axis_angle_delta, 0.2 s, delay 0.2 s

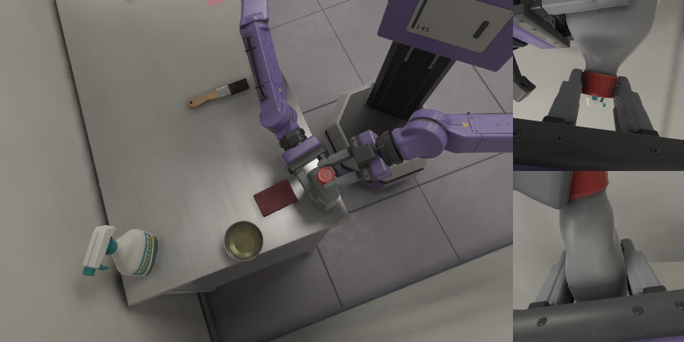R 617 -137 83, 56 81 -16, 82 -57 -1, 51. L 611 -140 171, 54 -67 -50, 78 62 1, 38. Camera 860 -130 927, -25 -20 -95, -41 91 -8

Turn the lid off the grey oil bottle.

right position: 0.0 0.2 -0.2; rotation: -0.88 0.45 0.16 0.8; gripper: 4.1
left position: 0.3 -0.1 -0.4; rotation: -0.01 0.02 1.00 29.4; gripper: 2.8
